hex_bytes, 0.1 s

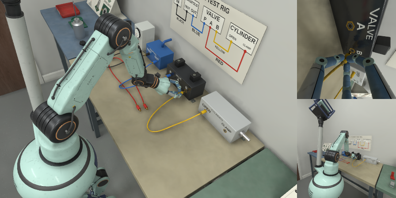R 183 873 873, 84 53 13, 54 -76 -36, 10, tips 0 -15 145, 8 4 143, -13 9 146. Base. Camera 924, 2 73 68, 100 -2 0

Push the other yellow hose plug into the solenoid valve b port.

800800800800800800FFF800800800800800800800800800800800800
